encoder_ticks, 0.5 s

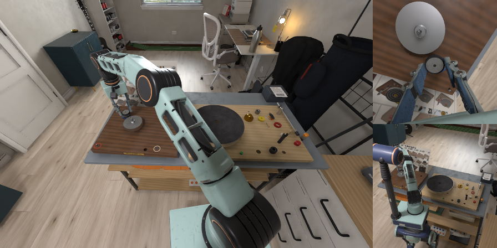R joints -25 60 22 44 -20 75 15, 613 381 120, 7 3 -100, -43 90 0, 43. Torso joints 355. Base. Camera -2 124 640, 66 -9 -74, -14 -99 0
1758,2728,2296,2545,1816,2896,2223,43,355,0,0,2048

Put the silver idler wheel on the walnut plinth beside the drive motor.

1760,2729,2296,2554,1816,2886,2225,33,355,0,0,2048
